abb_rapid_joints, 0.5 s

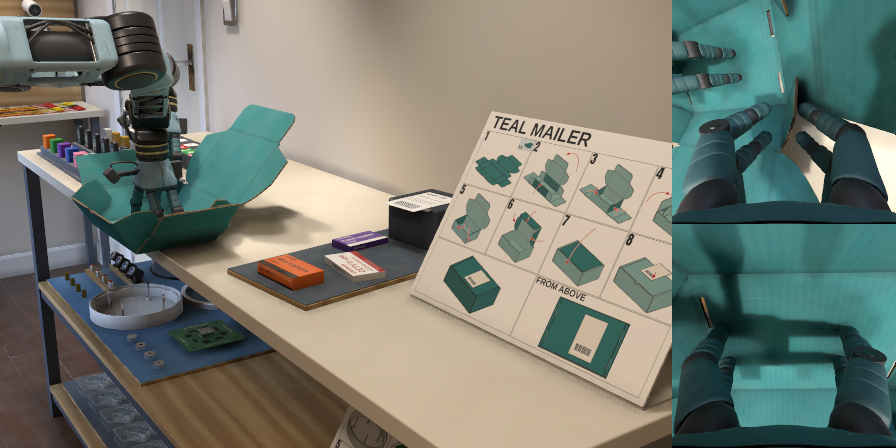R joints 90 -7 -117 70 -80 65 160, 438 85 834, 0 0 -100, -9 100 0, 112, tips 19 -66 131, 19 66 131, -19 66 131, -19 -66 131. L joints 63 50 -66 80 -89 89 110, 505 253 890, -14 -29 -95, 9 95 -30, 27, tips 19 22 131, 19 -22 131, -19 -22 131, -19 22 131. Torso joints 702. Base. Camera 19 -1390 1275, 46 85 -28, 88 -48 -1
T_ROB_R: MoveAbsJ [90.3,-7.0,-116.8,70.4,-80.3,64.7,159.9], vmax, fine, tool0;
T_ROB_R: g_MoveTo 111.7;
T_ROB_R: Set_thumb [18.6,-66.1,130.8];
T_ROB_R: Set_index [18.6,66.1,131.2];
T_ROB_R: Set_middle [-18.6,66.1,131.0];
T_ROB_R: Set_ring [-18.6,-65.9,130.8];
T_ROB_L: MoveAbsJ [63.0,49.6,-66.1,79.7,-88.6,89.0,109.9], vmax, fine, tool0;
T_ROB_L: g_MoveTo 27.5;
T_ROB_L: Set_thumb [18.6,21.8,131.3];
T_ROB_L: Set_index [18.6,-21.9,131.1];
T_ROB_L: Set_middle [-18.6,-21.7,131.0];
T_ROB_L: Set_ring [-18.6,21.9,131.2];
Set_torso [701.9];
Set_base [0.0,0.0,0.0];

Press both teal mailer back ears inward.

T_ROB_R: MoveAbsJ [89.2,-7.5,-117.4,69.4,-80.6,64.1,159.2], vmax, fine, tool0;
T_ROB_R: g_MoveTo 100.8;
T_ROB_R: Set_thumb [18.5,-61.1,132.3];
T_ROB_R: Set_index [18.6,57.0,134.6];
T_ROB_R: Set_middle [-18.6,61.1,132.9];
T_ROB_R: Set_ring [-18.6,-58.0,134.8];
T_ROB_L: MoveAbsJ [63.4,48.9,-67.5,81.5,-91.6,88.8,116.8], vmax, fine, tool0;
T_ROB_L: g_MoveTo 9.0;
T_ROB_L: Set_thumb [18.6,11.1,131.3];
T_ROB_L: Set_index [18.6,-12.6,131.1];
T_ROB_L: Set_middle [-18.6,-12.4,131.0];
T_ROB_L: Set_ring [-18.6,12.6,131.1];
Set_torso [701.0];
